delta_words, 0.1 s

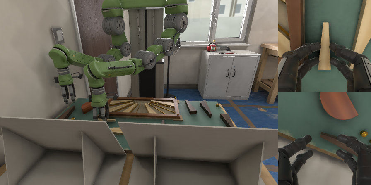R -407 378 796, 0 100 0, 33 0 -94, 51, tips 19 -34 146, 18 34 146, -18 34 147, -18 -34 147. L -201 436 659, 0 100 0, -3 0 -100, 14, tips 19 16 145, 18 -14 145, -18 -18 146, -18 19 146. Base. Camera 472, -2 41 91, 100 4 0

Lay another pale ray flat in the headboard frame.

R right 0 close 1t500500500i500500500m500500500r500500500 L right 6 up 36 away 2 ccw 3 close 14t500493497i500512495m500515493r500482493 B500500500
